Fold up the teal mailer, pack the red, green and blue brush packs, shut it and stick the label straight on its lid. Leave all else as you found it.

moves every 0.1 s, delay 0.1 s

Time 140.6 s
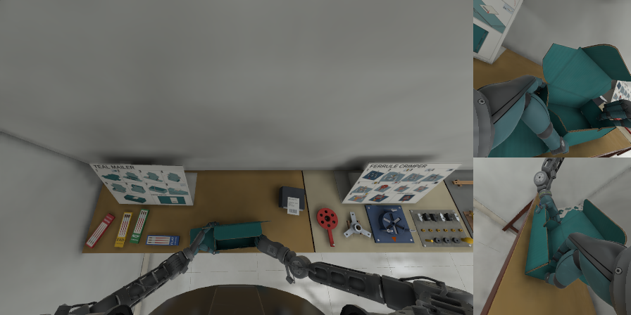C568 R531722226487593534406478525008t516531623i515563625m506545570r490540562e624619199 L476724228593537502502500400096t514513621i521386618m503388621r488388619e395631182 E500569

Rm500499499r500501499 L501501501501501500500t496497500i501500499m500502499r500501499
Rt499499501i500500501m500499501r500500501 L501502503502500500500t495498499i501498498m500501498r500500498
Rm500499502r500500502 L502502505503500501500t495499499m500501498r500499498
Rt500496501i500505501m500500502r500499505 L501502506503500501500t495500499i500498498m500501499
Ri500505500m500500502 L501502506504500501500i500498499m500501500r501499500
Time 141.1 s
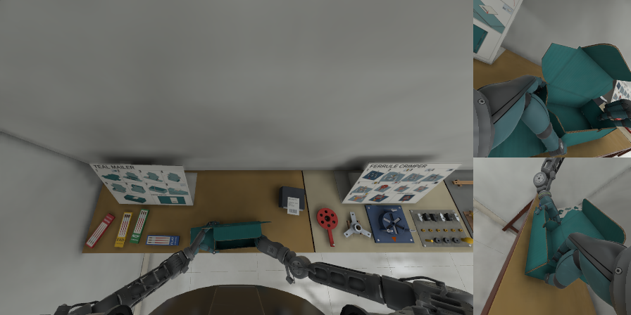C568 R531722226487593534406478526010t515529624i515565626m506543571r490540563e624619199 L476725229593538503502503400096t510514619i522384616m503387619r487387616e396632182 E500569

Ri500505499m500500502 L500502506504500500500t497501499m501500500
R500500501t500504499i500494499m500500503 L501502506504500500500r500498500
R500501503500499501500t500510498i501487498m500500501r500501498 L500502506503500500500t498500500m501500501
R500501504500498502500t501513497i502483497m500500497r500500497 L500502504503500500500i500501501m500499501
Rt501514496i502484495 L500501502t498499500
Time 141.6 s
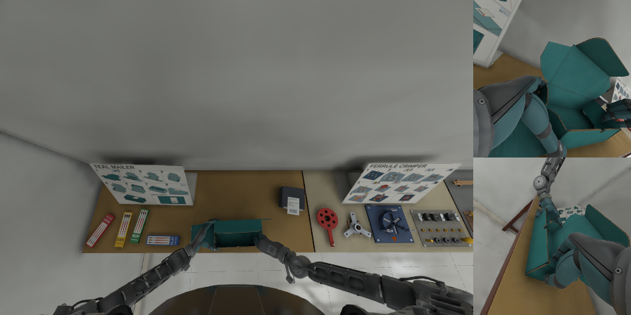C568 R531722227486593534406477524005t515532624i516561625m507544572r490541564e625619200 L476726232592538505502508400096t510518618i521381614m504386619r488384616e398634184 E500569

R500501501501499501500t501508498i501494498m500500497r500500497 Lt500499500m499499500
Rt500507498m500500497r500500497 Li500503501
R499501500500500501500i500498500m500500497 Lt500499500
R499501500500500501500i500497499m500500497r500500497 Li500504502m500499500
Rt501508498i500495499m500500497 Lt501499501
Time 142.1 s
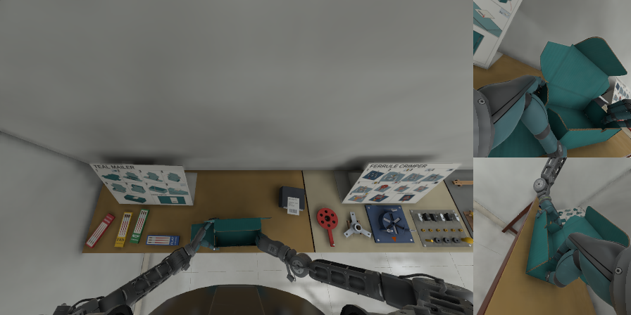C568 R531723227484592535406475523001t515535623i516558624m507544567r490540560e624619201 L476726232592538505502509400096t510518618i521381614m503385620r488384616e398634184 E500569

R499501500500500501500t502509497i501493498m500500497r500501497
Rt502510497m500500497 Lt501498501i500504502
Rt502512497i501492498m500501498 Lt501497501
Rr499501499 Lt501496501
Rm500501499 Li501504502
